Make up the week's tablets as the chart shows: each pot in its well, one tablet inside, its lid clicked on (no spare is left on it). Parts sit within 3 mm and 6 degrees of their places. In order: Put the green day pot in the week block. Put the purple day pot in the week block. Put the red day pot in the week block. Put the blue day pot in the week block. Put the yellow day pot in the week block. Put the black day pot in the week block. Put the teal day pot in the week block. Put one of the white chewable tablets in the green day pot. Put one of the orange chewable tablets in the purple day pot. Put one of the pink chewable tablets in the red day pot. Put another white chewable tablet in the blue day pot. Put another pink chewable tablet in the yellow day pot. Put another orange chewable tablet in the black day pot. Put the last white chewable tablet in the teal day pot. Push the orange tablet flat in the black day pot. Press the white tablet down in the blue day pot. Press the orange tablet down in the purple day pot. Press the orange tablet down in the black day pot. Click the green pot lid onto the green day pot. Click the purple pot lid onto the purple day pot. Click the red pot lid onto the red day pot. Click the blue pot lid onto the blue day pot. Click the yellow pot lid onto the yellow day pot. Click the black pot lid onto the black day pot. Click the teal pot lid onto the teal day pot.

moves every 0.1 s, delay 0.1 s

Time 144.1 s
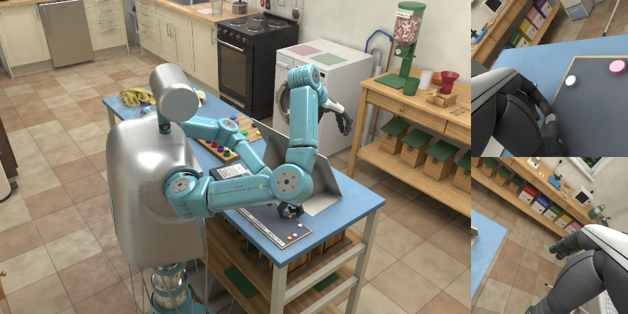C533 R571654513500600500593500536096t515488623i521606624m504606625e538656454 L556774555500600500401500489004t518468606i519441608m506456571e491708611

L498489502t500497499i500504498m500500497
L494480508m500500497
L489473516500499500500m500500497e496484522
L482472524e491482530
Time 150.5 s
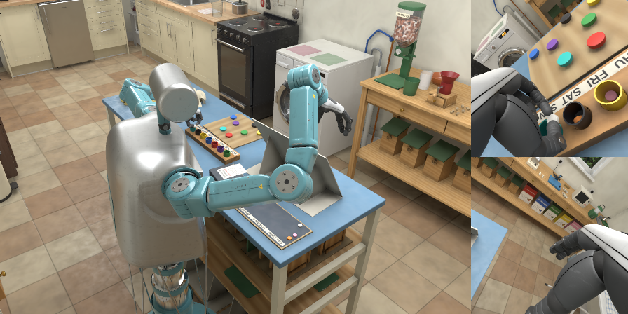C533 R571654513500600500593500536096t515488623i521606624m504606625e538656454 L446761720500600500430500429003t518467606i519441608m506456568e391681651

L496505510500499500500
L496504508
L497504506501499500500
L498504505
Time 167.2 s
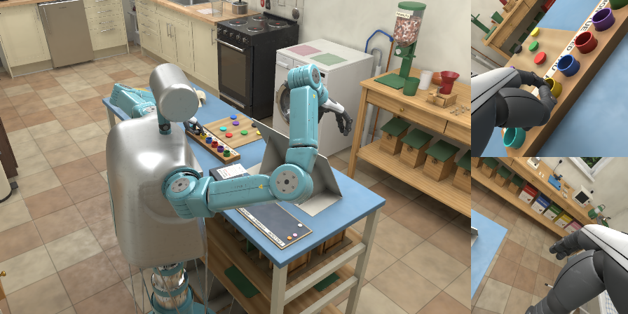C533 R571654513500600500593500536096t515488623i521606624m504606625e538656454 L443763702500600500407500464000t533422594i529391621m506460564e381683645

L504488497500502500500
L509492493500505500500
L515496488500508500500
L520499484499511500500
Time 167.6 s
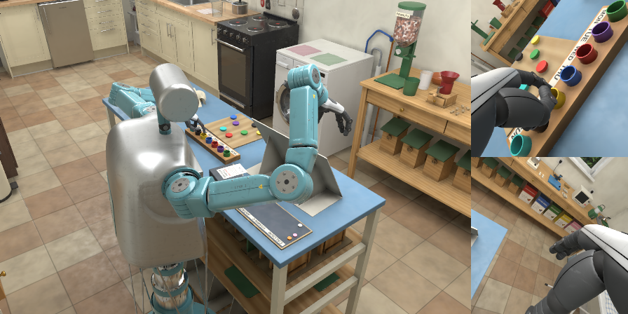C533 R571654513500600500593500536096t515488623i521606624m504606625e538656454 L446758700500600500405500468000t533422594i529391621m506460564e380682644

L517503485499510500500
L512507490500507499500
L506505495
L502501499500501500500
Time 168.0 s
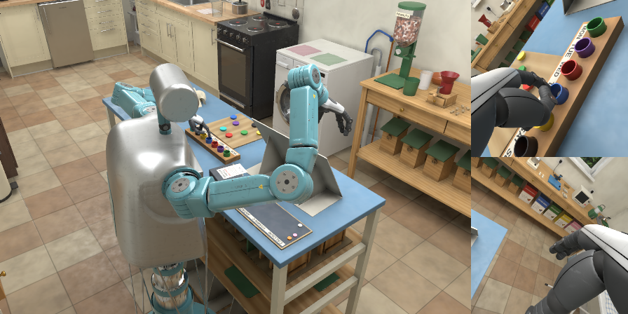C533 R571654513500600500593500536096t515488623i521606624m504606625e538656454 L452760695500600500402500480000t533422594i529391621m506460564e383682646

hold
L500500500
L500502500
L500507500
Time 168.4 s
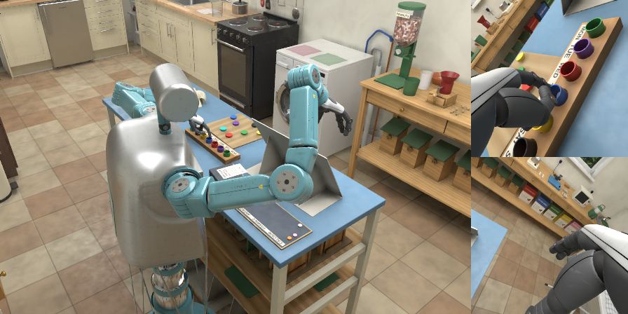C533 R571654513500600500593500536096t515488623i521606624m504606625e538656454 L452760694500600500402500481000t533422594i529391621m506460564e383683646

L500513500
L500515499
L500515500
L500510500
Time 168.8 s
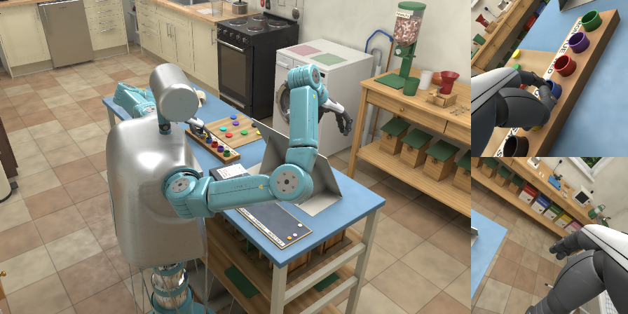C533 R571654513500600500593500536096t515488623i521606624m504606625e538656454 L452765694500600500402500481000t533422594i529391621m506460564e384683647

L500505500
L498502500
L497501500
L496501500i500500501
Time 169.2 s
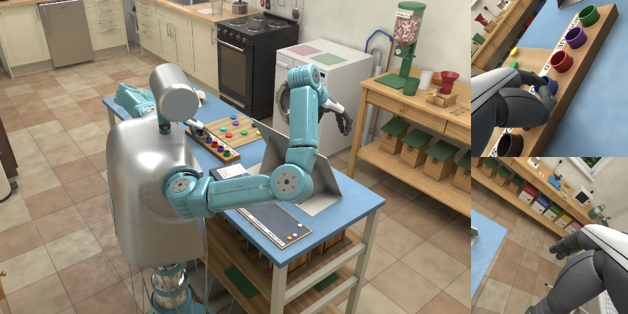C533 R571654513500600500593500536096t515488623i521606624m504606625e538656454 L452768694500600500402500481000t533422594i529390621m506460564e385684648

L496500500
Li500501501
hold
hold
hold
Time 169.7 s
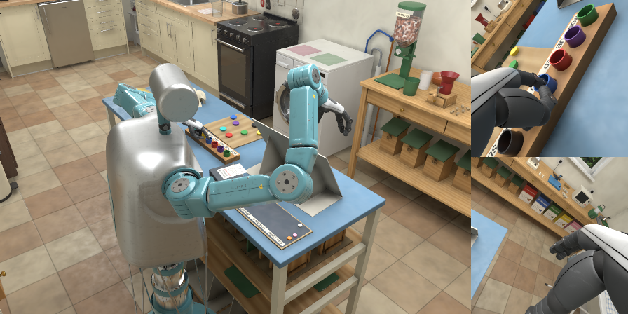C533 R571654513500600500593500536096t515488623i521606624m504606625e538656454 L451768694500600500402500481000t533422594i529390621m506460564e384684647

L500499500
L500496500
L499491500
L499487500
L500485500
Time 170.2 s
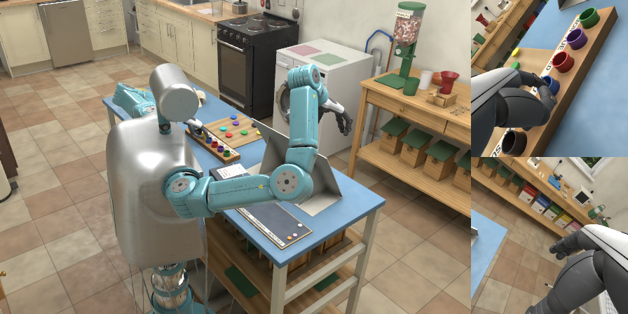C533 R571654513500600500593500536096t515488623i521606624m504606625e538656454 L451765694500600500402500480000t533422594i529391622m506460564e384684647

L501485500
L504488496
L507491490
L513495482
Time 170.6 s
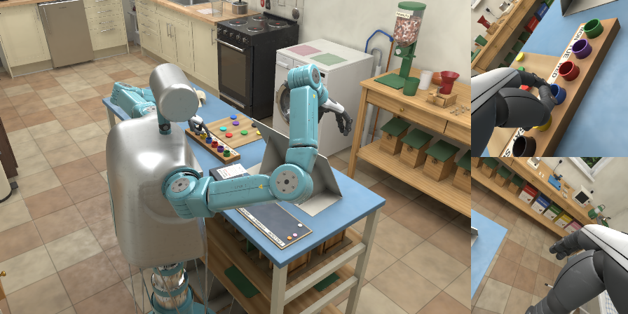C533 R571654513500600500593500536096t515488623i521606624m504606625e538656454 L452759693500600500402500480000t533422594i529391622m506460564e382682646

L517499477
L515504480
L510507486
L505505492
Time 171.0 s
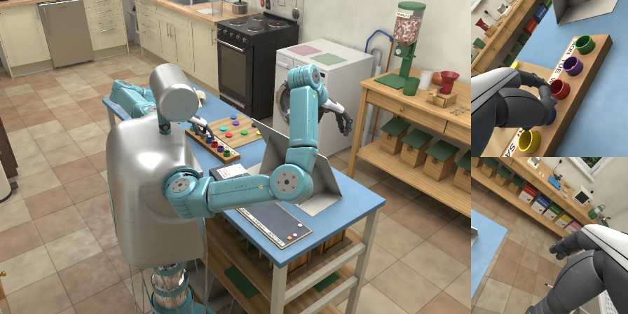C533 R571654513500600500593500536096t515488623i521606624m504606625e538656454 L458759685500600500402500480000t533422594i529391622m506460564e382679645

hold
hold
hold
L499507501
L499513501
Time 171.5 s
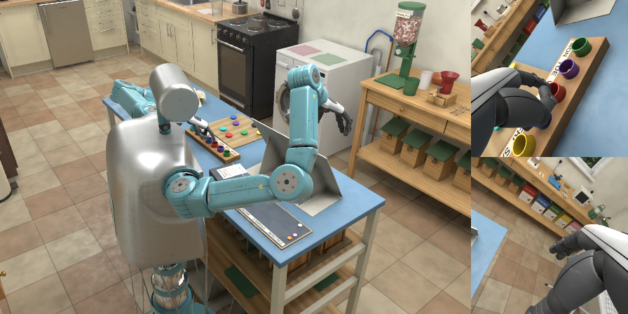C533 R571654513500600500593500536096t515488623i521606624m504606625e538656454 L459760684500600500402500481000t533422594i529391622m506460564e382679646

L500515501
L500514500
L500510499
L500506500
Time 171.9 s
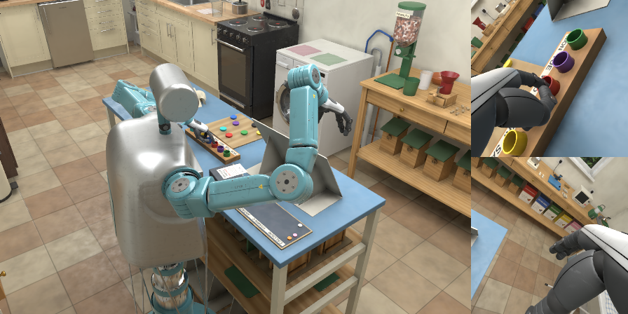C533 R571654513500600500593500536096t515488623i521606624m504606625e538656454 L458766684500600500402500481000t533422594i529391622m506460564e384681647

hold
L501501501
L502501501
Li500499499
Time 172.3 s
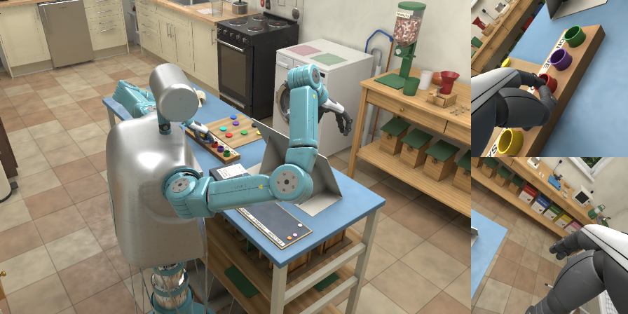C533 R571654513500600500593500536096t515488623i521606624m504606625e538656454 L458767684500600500402500480000t533422594i529391622m506460564e385681648

hold
hold
L500498500
L500495500
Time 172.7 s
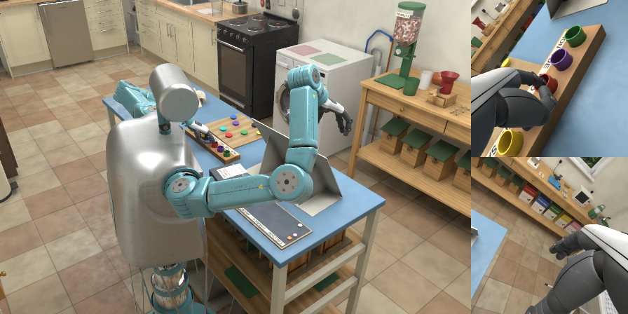C533 R571654513500600500593500536096t515488623i521606624m504606625e538656454 L459768684500600500402500480000t533422594i529390621m506460564e385681648

L500491500
L500487500i500501501e492500495
L500485500
L501484499
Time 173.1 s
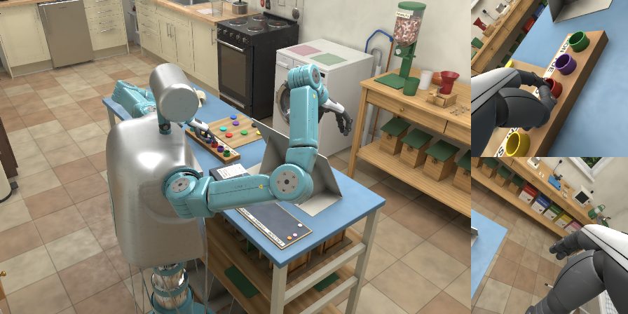C533 R571653513500600500593500536096t515488623i521606624m504606625e538656454 L459763684500600500402500480000t533422594i529390621m506460564e384681647

L504488495
L508492490
L514496481
L518499475
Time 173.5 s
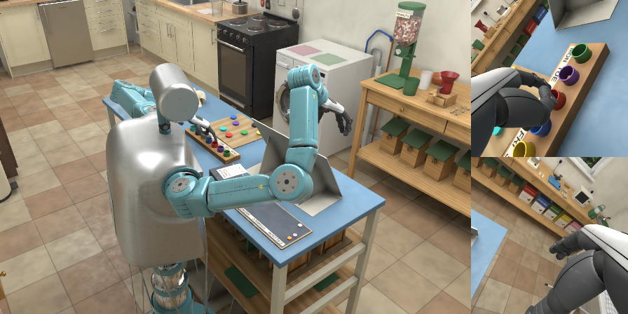C533 R571654513500600500593500536096t515488623i521606624m504606625e538656454 L461759681500600500402500480000t533422594i529390622m506460564e382679646

L516503478
L511507484
L506505492
L502502497
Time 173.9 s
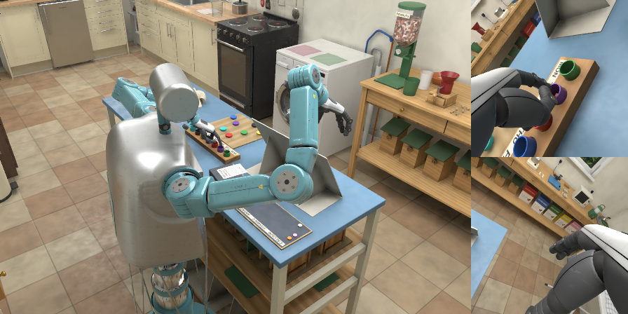C533 R571654513500600500593500536096t515488623i521606624m504606625e538656454 L467760673500600500402500481000t533422594i529390622m506460564e384678647

hold
hold
L502503500499500507500
L503505500498500513500
L503508500498500510500
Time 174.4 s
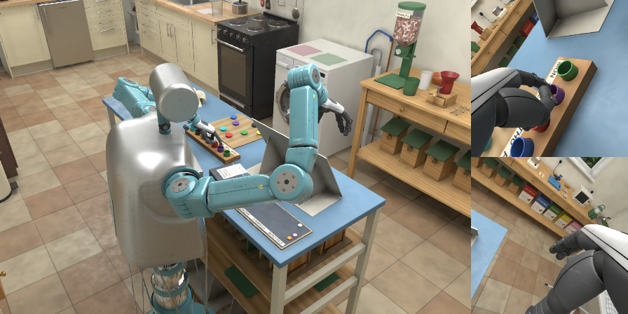C533 R570653513500600500593500536096t515488623i521606624m504606625e538656454 L468761672496600499402496481000t533422594i529390622m506460564e386678648

L501509500
L498506502
L497502503
L497500504
